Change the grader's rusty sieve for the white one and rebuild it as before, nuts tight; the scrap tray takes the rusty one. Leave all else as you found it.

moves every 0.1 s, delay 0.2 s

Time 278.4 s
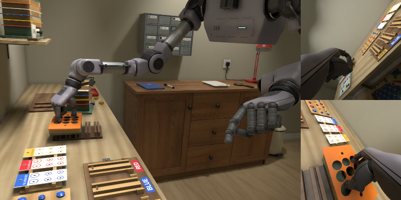C515 R421586472508600505436509423022t514519624i523569625m505544564r488541557l473539552e504528522 L559554364483585451588536532000t532422594i526390621m505460564r489462559l473464554e655541437

hold
R499481502t503516497m500501499r500501499l500501499
R498463507
R495456519
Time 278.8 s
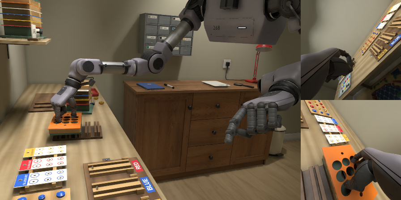C515 R421583472508600504436509423023t514519624i523569625m505545563r488542556l472539551e504528523 L559554364483585451588536532000t532422594i526390621m505460564r489462559l473464554e655541437

R495460531500501500500
R494462539
R493465540500501499500
R492464541
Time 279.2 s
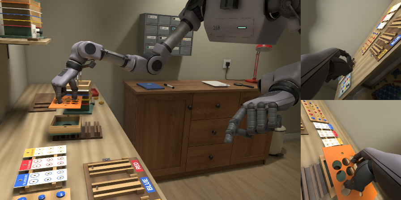C515 R419564486508600504435508424023t514519624i523569625m505545563r488543556l472540550e503531532 L559554364483586451588536532000t532422594i526390621m505460564r489462559l473464554e655541437

R492465541500501500500
R492467543500501500500
R492471545500501499500
R491475548500502499500
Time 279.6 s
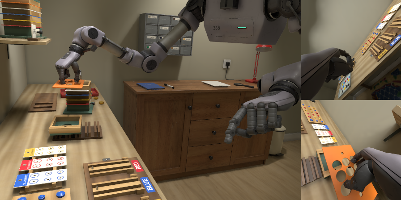C515 R416549505507600504434508425023t514519624i523569625m505545563r488543556l472540550e497529548 L559554364483585451588536532000t532422594i526390621m505460564r489462559l473464554e655541437

R491480549
R491486551500501500500
R491491553500501500500
R492497552
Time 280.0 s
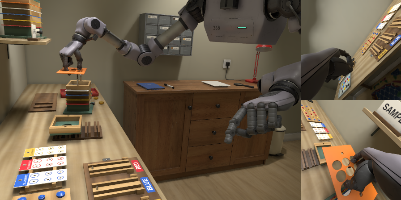C515 R414542524508600504433508426023t514519624i523569625m505545563r488543556l472540550e494522571 L559554364483586451588536532000t532422594i526390621m505460564r489462559l473464554e655541436

R491501552500502500500
R491504552
R492505548500501500500
R494511535
